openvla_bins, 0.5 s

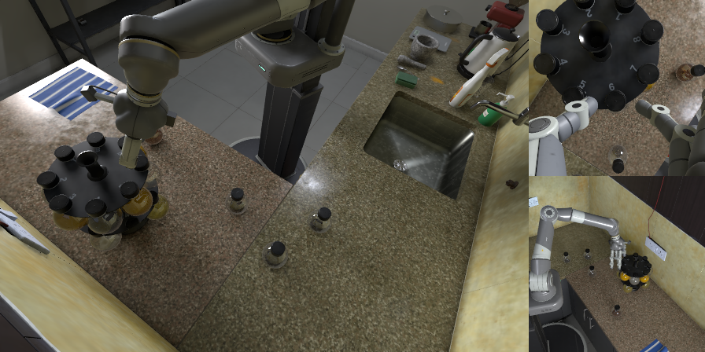R -299 -66 648, -43 48 76, 4 -83 55, 53, tips 0 -39 176, 30 116 164, 0 37 178, -30 115 165. Camera 840, 10 -54 -83

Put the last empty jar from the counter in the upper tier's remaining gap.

168 86 82 128 128 128 90 128 128 128 128 131 125 128 128 128 128 131 126
